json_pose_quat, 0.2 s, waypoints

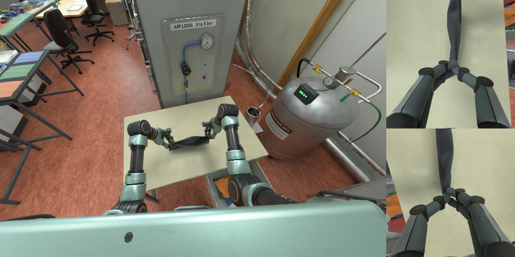R 545 -114 928, 13 28 -95, 97 15 17, 0, tips 0 -8 145, 12 0 147, -12 1 147. L 507 105 929, 23 -43 -87, -97 -16 -18, 0, tips 0 11 145, 12 5 145, -12 0 147. Base. Head -3 55. Camera 126 -3 1591, 57 -3 -82, -5 -100 0
{"right": {"position": [0.545, -0.114, 0.928], "rotation": [0.041, -0.634, -0.758, -0.148], "gripper": 0.000, "thumb": [0.000, -0.008, 0.145], "index": [0.012, 0.000, 0.147], "middle": [-0.012, 0.001, 0.147]}, "left": {"position": [0.507, 0.105, 0.929], "rotation": [0.089, 0.723, -0.642, 0.237], "gripper": 0.000, "thumb": [0.000, 0.011, 0.145], "index": [0.012, 0.005, 0.145], "middle": [-0.012, 0.000, 0.147]}, "base": [0.000, 0.000, 0.000], "head": [-0.051, 0.960]}

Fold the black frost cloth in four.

{"right": {"position": [0.515, -0.121, 0.949], "rotation": [0.054, -0.630, -0.758, -0.158], "thumb": [0.000, 0.008, 0.137], "index": [0.012, -0.013, 0.140], "middle": [-0.012, -0.011, 0.140]}, "left": {"position": [0.474, 0.097, 0.948], "rotation": [0.113, 0.713, -0.641, 0.260], "thumb": [0.000, -0.002, 0.139], "index": [0.012, 0.010, 0.141], "middle": [-0.012, 0.011, 0.141]}, "base": [0.000, 0.000, -0.001], "head": [-0.053, 0.961]}
